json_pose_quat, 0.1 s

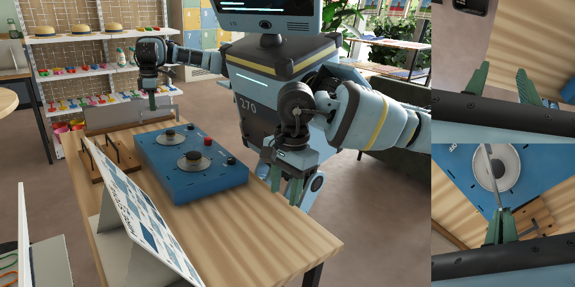R 393 -276 209, 0 0 -100, 38 93 0, 3. L 340 403 216, 0 1 -100, 6 -100 -1, 46. Base. Camera 745 779 614, -46 -76 -46, -86 52 0
{"right": {"position": [0.393, -0.276, 0.209], "rotation": [0.002, -0.192, -0.981, 0.000], "gripper": 0.003}, "left": {"position": [0.340, 0.403, 0.216], "rotation": [0.005, -0.999, -0.032, 0.001], "gripper": 0.046}, "base": [0.000, 0.000, 0.000]}

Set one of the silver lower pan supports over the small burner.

{"right": {"position": [0.368, -0.259, 0.203], "rotation": [0.002, -0.071, -0.998, 0.000], "gripper": 0.000}}
